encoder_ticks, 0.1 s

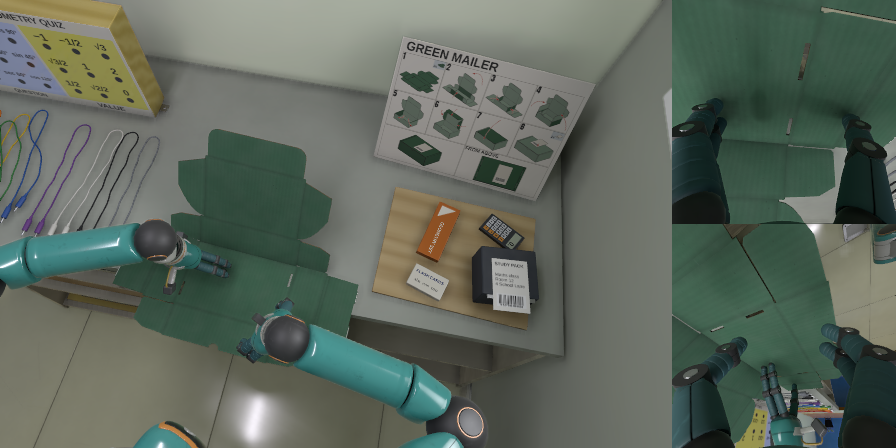R joints 68 54 -53 128 67 -80 -73, 402 -65 904, 21 33 -92, -91 41 -6, 82, tips 0 -50 145, 12 48 146, -12 48 146. L joints 79 50 -64 101 69 -87 -20, 509 138 861, 17 2 -99, -6 100 1, 126, tips 0 75 146, 12 -74 146, -12 -74 146. Torso joints 459. Base. Camera 229 -231 1855, 41 7 -91, 23 -97 3
2824,2663,1449,3508,2815,1138,1214,82,0,-50,145,12,48,146,-12,48,146,2946,2612,1319,3197,2833,1056,1819,126,0,75,146,12,-74,146,-12,-74,146,459,0,0,2048

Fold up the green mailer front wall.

2898,2520,1352,3476,2748,1020,1318,82,0,-50,145,12,49,146,-12,49,146,2938,2607,1314,3189,2823,1065,1817,126,0,75,146,12,-73,147,-12,-74,146,459,0,0,2048
